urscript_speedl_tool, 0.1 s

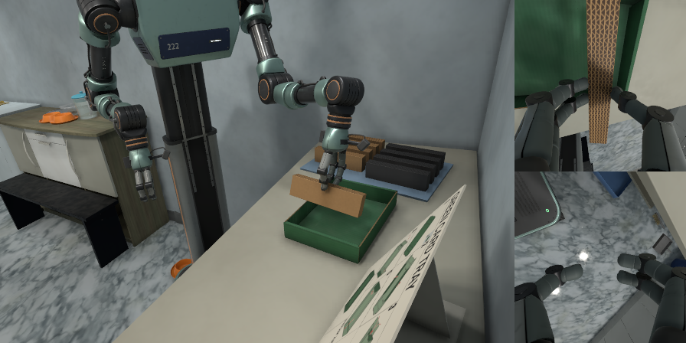R -347 441 805, 11 95 -28, 24 -30 -92, 40, tips 0 -29 130, 12 28 131, -12 28 131. L 148 407 751, -20 97 -16, -58 -25 -78, 26, tips 0 21 145, 12 -22 146, -12 -21 147. Base. Camera 547, -4 43 90, 100 9 0

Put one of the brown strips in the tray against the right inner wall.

speedl(in_tool([0.000, 0.000, 0.000, 0.00, 0.00, 0.00]), a=5) # right
rq_move(175) # right
set_thumb([0.000, 0.000, 0.000]) # right
set_index([0.000, 0.000, 0.000]) # right
set_middle([0.000, 0.000, 0.000]) # right
speedl(in_tool([0.083, 0.171, 0.056, -0.13, 0.03, 0.03]), a=5) # left
rq_move(232) # left
set_thumb([0.000, 0.000, 0.000]) # left
set_index([0.000, 0.000, 0.000]) # left
set_middle([0.000, 0.000, 0.000]) # left
set_base([0.000, 0.000, 0.00])
